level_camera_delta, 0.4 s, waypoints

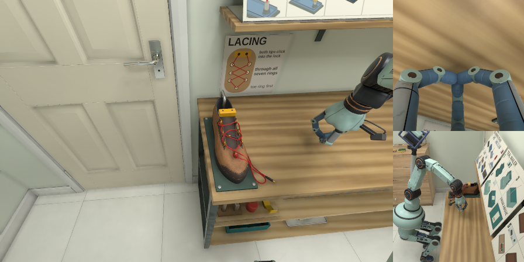R 416 434 392, -3 99 15, -100 -2 -8, 0, tips 0 -11 132, 6 1 133, -6 2 133. Base. Head -5 46. Camera 1305, 0 72 70, 100 0 0

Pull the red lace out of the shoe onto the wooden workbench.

R464539497500499498501t500501500i497499498m503499498 B500500500 E499500
